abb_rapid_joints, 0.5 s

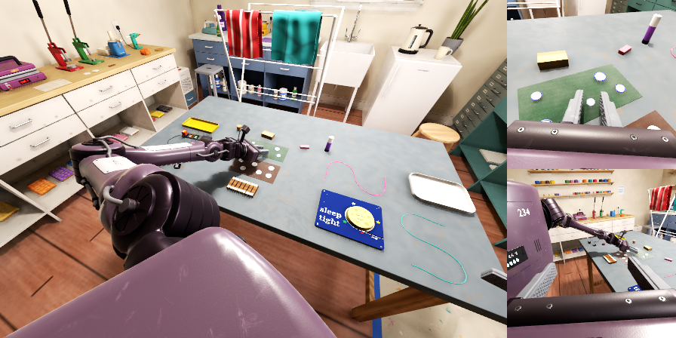R joints 27 67 -20 126 -43 55 -117, 340 -71 282, -28 96 -7, 96 28 1, 110. L joints 118 116 -141 100 -5 1 -108, 481 574 24, 89 7 -46, 8 -100 0, 25. Torso joints 679. Camera 97 69 552, 38 58 -72, 84 -55 0
T_ROB_R: MoveAbsJ [27.4,67.4,-20.5,126.4,-42.8,55.3,-116.6], vmax, fine, tool0;
T_ROB_R: g_MoveTo 110.0;
T_ROB_L: MoveAbsJ [117.8,116.0,-141.0,100.1,-5.1,0.7,-108.4], vmax, fine, tool0;
T_ROB_L: g_MoveTo 25.1;
Set_torso [679.4];

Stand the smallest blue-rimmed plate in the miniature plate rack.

T_ROB_L: MoveAbsJ [119.3,114.2,-144.4,98.5,-2.9,0.7,-107.6], vmax, fine, tool0;
